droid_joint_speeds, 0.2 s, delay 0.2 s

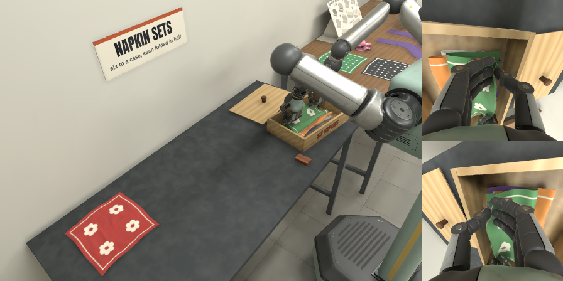R joints 120 17 -127 113 -55 -1 2, 537 -85 73, 29 0 -96, -96 1 -29, 0, tips 0 -11 145, 23 6 146, 0 6 144, -23 6 145. L joints 118 23 -124 115 -58 -3 -2, 536 108 72, 29 -1 -96, 96 0 29, 0, tips 0 11 145, 23 -7 146, 0 -7 144, -23 -7 146. Torso joints 651. Base. Camera -193 1054 934, 63 -43 -64, -62 -78 -9

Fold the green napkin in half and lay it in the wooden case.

[-0.22, 0.05, 0.11, -0.02, -0.13, -0.29, -0.03, 1.00, 0.000, 0.000, 0.000, 0.000, 0.000, 0.000, 0.000, 0.000, 0.000, 0.000, 0.000, 0.000, -0.09, -0.03, -0.06, 0.00, 0.07, -0.24, 0.02, 1.00, 0.000, 0.000, 0.000, 0.000, 0.000, 0.000, 0.000, 0.000, 0.000, 0.000, 0.000, 0.000, -0.003, 0.000, 0.000, 0.00]
